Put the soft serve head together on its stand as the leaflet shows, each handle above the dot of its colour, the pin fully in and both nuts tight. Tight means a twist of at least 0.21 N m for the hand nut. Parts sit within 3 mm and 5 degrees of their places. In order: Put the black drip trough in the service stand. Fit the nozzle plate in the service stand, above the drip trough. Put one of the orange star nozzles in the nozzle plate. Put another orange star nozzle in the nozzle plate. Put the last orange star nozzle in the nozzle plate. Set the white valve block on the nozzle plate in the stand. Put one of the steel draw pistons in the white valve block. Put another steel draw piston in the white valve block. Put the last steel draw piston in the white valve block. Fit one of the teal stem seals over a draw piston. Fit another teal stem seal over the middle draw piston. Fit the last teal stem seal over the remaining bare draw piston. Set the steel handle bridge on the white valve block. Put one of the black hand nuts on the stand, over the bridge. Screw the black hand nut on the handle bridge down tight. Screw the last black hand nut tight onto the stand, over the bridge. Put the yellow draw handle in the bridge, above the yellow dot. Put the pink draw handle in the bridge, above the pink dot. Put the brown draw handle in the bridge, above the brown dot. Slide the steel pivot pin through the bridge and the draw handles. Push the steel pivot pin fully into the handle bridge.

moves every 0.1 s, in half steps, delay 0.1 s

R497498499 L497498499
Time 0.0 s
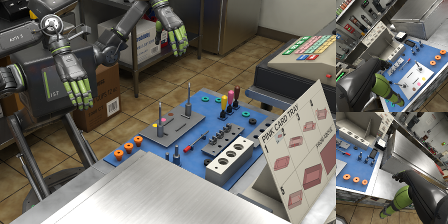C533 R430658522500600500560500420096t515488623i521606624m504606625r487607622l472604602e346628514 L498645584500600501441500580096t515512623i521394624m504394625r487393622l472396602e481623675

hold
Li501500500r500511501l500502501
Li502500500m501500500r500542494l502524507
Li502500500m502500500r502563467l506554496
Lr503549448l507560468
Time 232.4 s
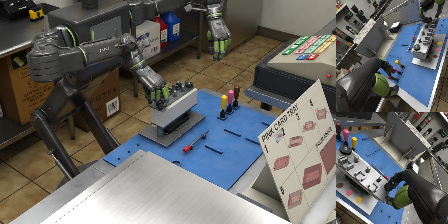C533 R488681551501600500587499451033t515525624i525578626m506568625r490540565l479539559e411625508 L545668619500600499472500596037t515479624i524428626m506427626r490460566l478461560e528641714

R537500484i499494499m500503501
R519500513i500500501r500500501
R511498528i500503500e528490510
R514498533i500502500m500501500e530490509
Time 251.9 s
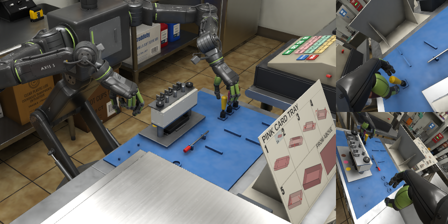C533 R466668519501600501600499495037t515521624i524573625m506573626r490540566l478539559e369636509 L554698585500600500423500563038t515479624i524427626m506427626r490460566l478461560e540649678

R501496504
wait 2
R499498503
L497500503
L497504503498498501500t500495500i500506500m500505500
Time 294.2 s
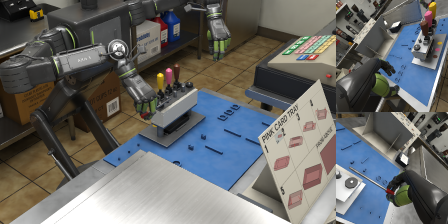C533 R478676526500600503579502439009t515533624i524556626m506557625r490543556l478542551e392632505 L545668619500600500471500596037t515479624i524427626m506427625r490460566l478461559e527637715

R433494508497500499500
R453510517497500499500e456504507
R479524525
R499530530499500498500
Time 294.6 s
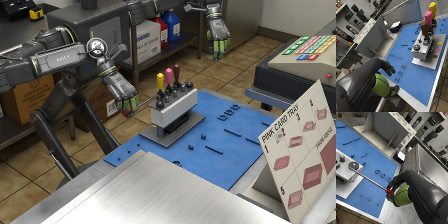C533 R465676528502600501579499439009t515533624i524556626m506557625r490543556l478542551e377634507 L545668619500600500471500596037t515479624i524427626m506427625r490460566l478461559e527637715

R508528527
R510518518
R505508509
hold
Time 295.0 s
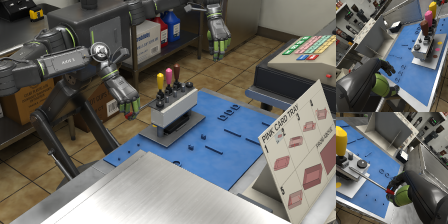C533 R467681533502600501579499439009t515533624i524556626m506557625r490543556l478542551e381635506 L545668619500600500471500596037t515479624i524427626m506427625r490460566l478461559e527637715

hold
hold
R500498500502500499500
R502500499503500497500
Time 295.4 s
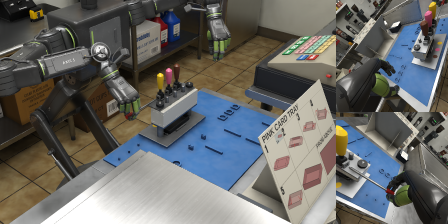C533 R467682533502600502579499439009t515533624i524556626m506557625r490543556l478542551e381635506 L545668619500600500471500596037t515479624i524427626m506427625r490460566l478461559e527637715

R501500502503500497500
L498498501
R501498504
R501498504
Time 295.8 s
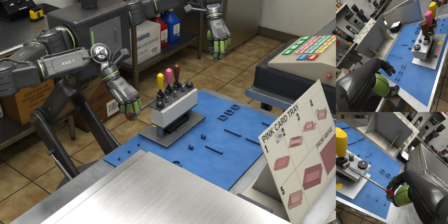C533 R468682533504600503579499439009t515533624i524556626m506557625r490543556l478542551e380635506 L545668619500600500471500596037t515479624i524427626m506427625r490460566l478461559e527637715

R501498504
R502498506
R502498506
R502498506
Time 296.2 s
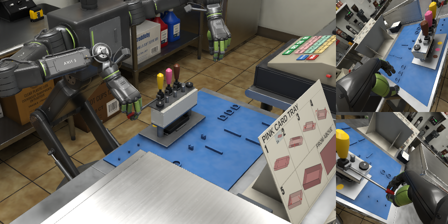C533 R469682534504600503579499439009t515533624i524556626m506557625r490543556l478542551e382635506 L545668619500600500471500596037t515479624i524427626m506427625r490460566l478461559e527637715

R502498508
R502498508
hold
Ri497489496m500492497
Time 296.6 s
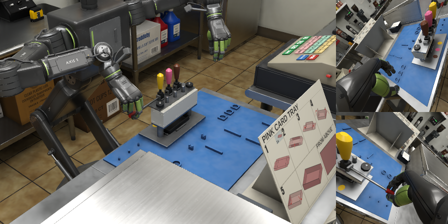C533 R470682535504600503579499439009t515533624i524556626m506557625r490543556l478542551e384635506 L545668619500600500471500596037t515479624i524427626m506427625r490460566l478461559e527637715

hold
hold
R499496503
R502496506
